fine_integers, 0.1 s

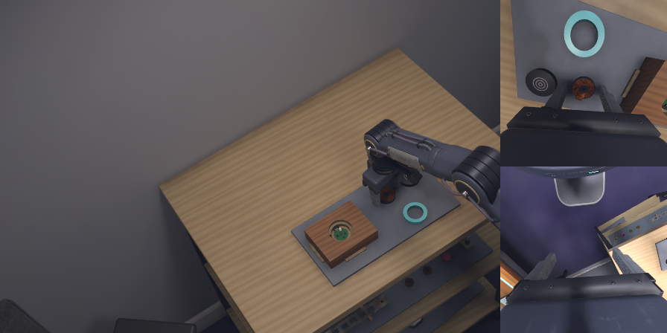R 377 9 252, 0 0 -100, 0 100 0, 110. L 532 522 26, 0 0 -100, -57 82 0, 62. Camera -468 697 1563, 60 8 -80, -10 -98 -18
37730,892,25225,-10,-31403,17,11000,53157,52202,2607,9457,-29955,-20,6181

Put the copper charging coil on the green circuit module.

37728,873,25225,-3,-31409,1,11000,53141,52212,2636,9459,-29967,-29,3881
